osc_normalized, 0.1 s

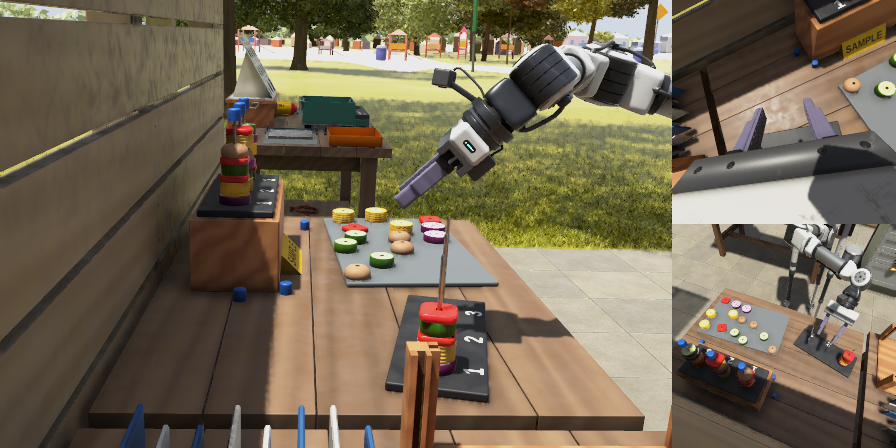R 945 -47 202, 61 -37 -71, -51 -86 1, 53. Base. Camera 1359 780 403, -34 -90 -26, -94 34 3

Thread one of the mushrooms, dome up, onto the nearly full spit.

[-0.012, -0.139, -0.042, 0.000, 0.000, 0.000, 0.04, 0.000, 0.000, 0.000]
